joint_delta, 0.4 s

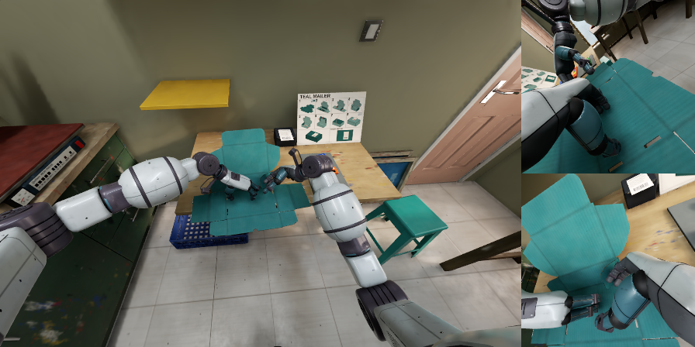R joints 33 17 -12 105 46 -83 58, 661 -72 879, -20 78 -59, 86 -15 -49, 79, tips 21 8 153, 30 106 155, 6 108 155. L joints 74 41 -77 95 87 -51 -48, 646 46 823, 8 -1 -100, 0 100 -1, 74, tips 21 -11 153, 30 -106 155, 6 -106 154. Torso joints 516. Base. Head -4 47. Camera 165 -5 1489, 68 -5 -73, -7 -100 0

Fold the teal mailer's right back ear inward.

R544533536399666453367501t500500500i500503500m500500500 L492498498491499508487502t501500501i501497500m500500500 T499 B500500500
